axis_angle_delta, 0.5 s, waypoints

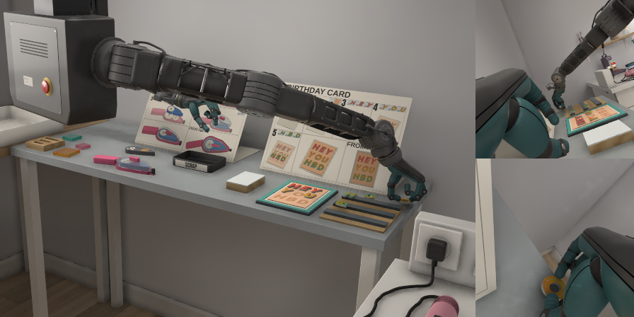R 589 -743 868, 0 0 -100, 67 -74 0, 12, tips 18 27 107, 18 64 109, 7 44 67, -10 41 60. L 411 -146 1002, -9 -67 -74, -25 73 -64, 12, tips 15 -28 125, 15 -66 126, 6 -44 74, -10 -40 66. Base. Camera -800 -1413 1435, 69 66 -30, 69 -72 3

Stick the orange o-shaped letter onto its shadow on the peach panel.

right position: -6.1 7.7 3.4; rotation: 0.00 0.01 -1.00 27.9; gripper: 0.0; thumb: 0.0 0.4 -0.2; index: 0.1 -0.7 -0.3; middle: 0.0 0.1 -0.4; ring: 0.0 0.2 -0.4
left position: 0.0 -0.1 0.0; gripper: 1.2; thumb: 0.0 0.0 0.0; index: 0.0 0.0 0.0; middle: 0.0 0.0 0.0; ring: 0.0 0.0 0.0
base: 0.0 0.0 0.0
